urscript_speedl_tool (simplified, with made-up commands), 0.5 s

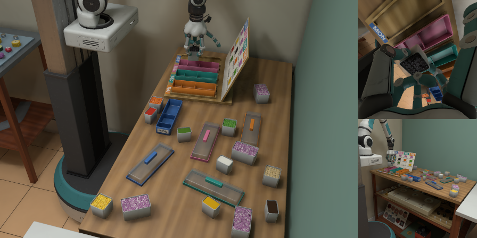R 86 821 1485, -1 100 0, -6 0 -100, 50, tips 0 -37 146, 110 -36 130, 19 25 147, -18 25 147, 20 6 93. Base. Camera 954, 1 64 77, 100 -2 0

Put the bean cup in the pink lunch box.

speedl(in_tool([-0.001, -0.026, 0.043, 0.00, 0.01, 0.11]), a=5)
rq_move(198)
set_thumb([0.000, 0.000, 0.000])
set_index([0.000, 0.000, 0.000])
set_middle([0.000, 0.000, 0.000])
set_ring([0.000, 0.000, 0.000])
set_little([0.000, 0.000, 0.000])
set_base([0.000, 0.000, 0.000])
